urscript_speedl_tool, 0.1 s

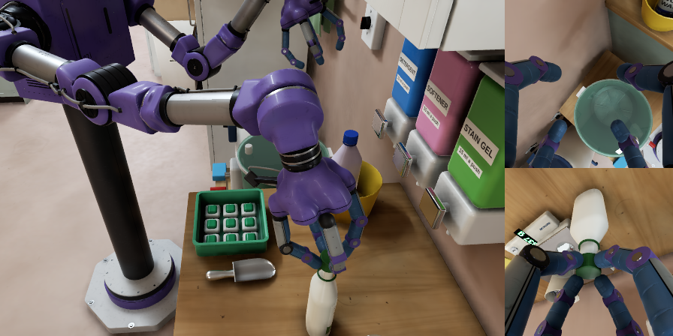R 123 505 410, 29 94 -18, 94 -24 23, 28, tips 0 -24 179, 23 0 179, 0 24 178, -25 0 179. L 193 425 1089, 46 87 -20, -13 -16 -98, 100, tips 0 60 179, 59 0 179, 0 -59 179, -59 0 179. Camera 1622, -1 62 79, 100 1 0

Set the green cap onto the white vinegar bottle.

speedl(in_tool([0.005, -0.006, 0.021, 0.00, 0.00, 0.00]), a=5) # right
rq_move(238) # right
set_thumb([0.000, 0.000, 0.000]) # right
set_index([0.000, 0.000, 0.000]) # right
set_middle([0.000, 0.000, 0.000]) # right
set_ring([0.000, 0.000, 0.000]) # right
speedl(in_tool([0.000, 0.000, 0.000, 0.00, 0.00, 0.00]), a=5) # left
rq_move(125) # left
set_thumb([0.000, 0.000, 0.000]) # left
set_index([0.000, 0.000, 0.000]) # left
set_middle([0.000, 0.000, 0.000]) # left
set_ring([0.000, 0.000, 0.000]) # left
